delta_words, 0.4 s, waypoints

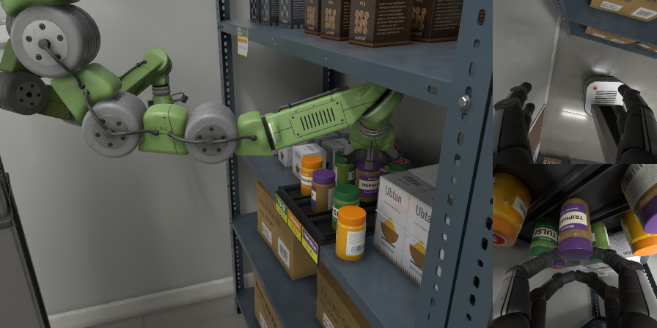R 278 374 918, 19 72 67, -96 0 27, 44, tips 19 -28 146, 18 31 146, -18 5 139, -18 -5 139. L -293 459 1360, 0 100 0, 49 0 -87, 126, tips 18 74 147, 18 -74 147, -18 -74 147, -18 74 147. Base. Camera 496, -2 39 92, 100 4 0

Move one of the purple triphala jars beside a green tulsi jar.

R up 11 near 23 tipaway 2 cw 22 tipright 1 close 15t500540481i500446470m500476485r500524485 L left 1 tipaway 0 B500500500
